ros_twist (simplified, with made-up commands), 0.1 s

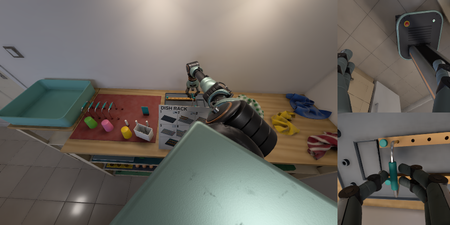R 389 -707 970, -15 -4 -99, 80 58 -15, 16, tips 0 -18 146, 12 16 147, -12 16 146. L 145 258 868, -5 -4 -100, -16 -99 4, 126, tips 0 75 145, 12 -74 147, -12 -74 147. Base. Head -50 51. Camera 100 -60 1602, 40 -48 -78, -77 -64 0

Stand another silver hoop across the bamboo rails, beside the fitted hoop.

right_twist: {linear: {x: -0.007, y: 0.007, z: 0.016}, angular: {x: 0.00, y: 0.00, z: 0.00}}
right_gripper: {position: 0.017}
right_thumb: {thumb_x: 0.000, thumb_y: 0.000, thumb_z: 0.000}
right_index: {index_x: 0.000, index_y: 0.000, index_z: 0.000}
right_middle: {middle_x: 0.000, middle_y: 0.000, middle_z: 0.000}
left_twist: {linear: {x: 0.000, y: 0.000, z: 0.000}, angular: {x: 0.00, y: 0.00, z: 0.00}}
left_gripper: {position: 0.126}
left_thumb: {thumb_x: 0.000, thumb_y: 0.000, thumb_z: 0.000}
left_index: {index_x: 0.000, index_y: 0.000, index_z: 0.000}
left_middle: {middle_x: 0.000, middle_y: 0.000, middle_z: 0.000}
cmd_vel: {linear: {x: 0.000, y: 0.000}, angular: {z: 0.00}}
head: {pan: 0.00, tilt: 0.00}
